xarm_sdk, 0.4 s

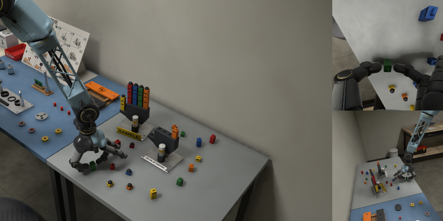R 517 -150 25, 5 2 -100, 96 26 5, 28, tips 0 -27 158, 30 125 157, 0 25 160, -30 125 157. Base. Camera 399 -1164 1022, 30 76 -58, 94 -32 7
arm.set_servo_cartesian([516.8, -150.4, 24.6, 177.0, -0.2, 105.1])
arm.set_gripper_position(158)
arm.move_thumb(0.0, -27.0, 157.9)
arm.move_index(30.3, 124.8, 156.8)
arm.move_middle(0.0, 24.7, 159.7)
arm.move_ring(-30.3, 124.7, 156.9)
base.move(0.0, 0.0, 0.0)

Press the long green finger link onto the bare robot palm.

arm.set_servo_cartesian([516.9, -150.4, 22.5, 176.9, 0.0, 105.2])
arm.set_gripper_position(93)
arm.move_thumb(0.0, -20.9, 157.9)
arm.move_index(30.3, 125.3, 156.5)
arm.move_middle(0.0, 18.1, 159.7)
arm.move_ring(-30.3, 124.8, 156.8)
